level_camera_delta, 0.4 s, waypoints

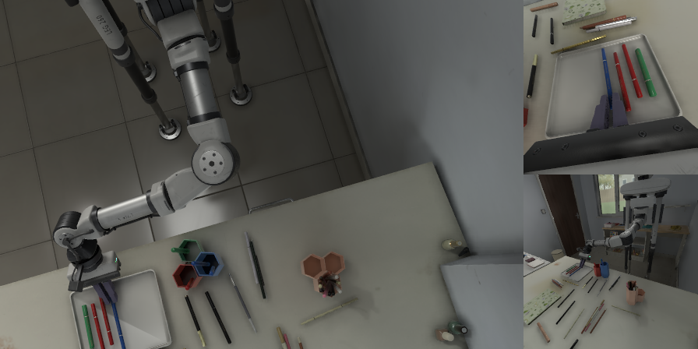R -385 1238 -68, 21 69 -69, -96 0 -29, 8. Camera 1258, -1 98 19, 100 1 0

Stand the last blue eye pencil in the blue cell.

R515371506509536468492
